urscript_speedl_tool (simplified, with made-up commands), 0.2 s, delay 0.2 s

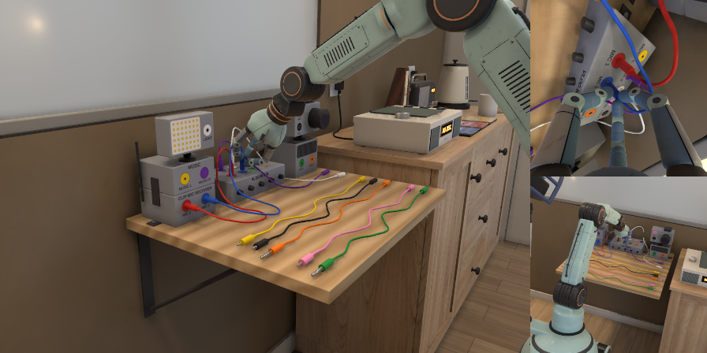R -53 252 1059, -53 73 43, -57 -68 46, 8, tips 0 -17 147, 8 4 143, -9 3 143. Base. Camera 348, 0 28 96, 100 0 0

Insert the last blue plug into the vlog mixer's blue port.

speedl(in_tool([0.000, -0.018, 0.014, 0.00, 0.00, 0.00]), a=5)
rq_move(255)
set_thumb([0.000, 0.000, 0.000])
set_index([0.000, 0.000, 0.000])
set_middle([0.000, 0.000, 0.000])
set_base([0.000, 0.000, 0.00])
